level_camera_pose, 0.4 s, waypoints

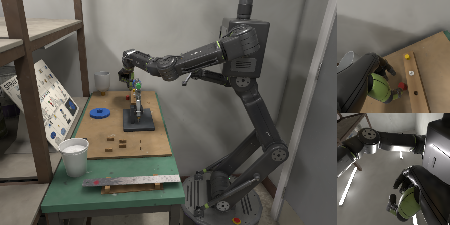R 82 228 1295, -67 -70 -23, 42 -10 -90, 5, tips 18 33 106, 18 62 108, 7 44 74, -10 40 66, -21 39 59. L -207 442 1361, 2 100 0, 41 -1 -91, 19, tips 15 -23 125, 15 -71 125, 7 -43 74, -10 -40 66, -21 -39 59. Base. Camera 534, 2 40 92, 100 -4 0
R521557574433430477542490410005t500500500i500500500m500500500r500500500l500500500 L448611590502600500541499409019t500500500i500500500m500500500r500500500l500500500 B500500500

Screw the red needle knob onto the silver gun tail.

R521557574433430476542490410005t501500500 L445625590501600499543499410019
